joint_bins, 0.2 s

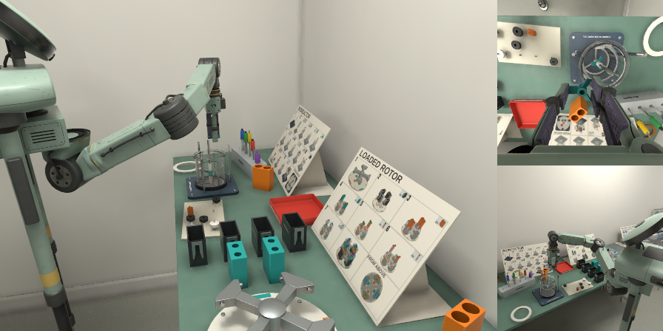R joints 42 114 -76 91 -65 102 -107, 720 70 235, 0 0 -100, 33 94 0, 38. Torso joints 618. Base. Camera 167 -1134 624, 47 81 -36, 86 -51 -3

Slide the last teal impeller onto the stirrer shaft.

120 129 126 126 128 127 133 69 128 128 128 128
